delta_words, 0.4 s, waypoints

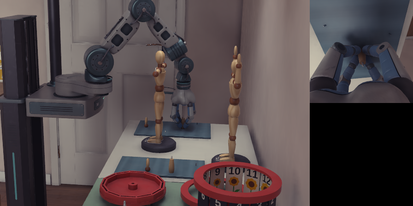R 130 597 1937, 2 100 5, 82 -4 57, 14, tips 0 -15 157, 16 0 157, 0 17 157, -16 0 158. Base. Camera 631, 0 25 97, 100 -1 0

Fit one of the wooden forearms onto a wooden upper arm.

R left 8 up 139 near 4 tipnear 2 tipleft 1 close 14t500507497i488500494m500489495r512500494 B500500500
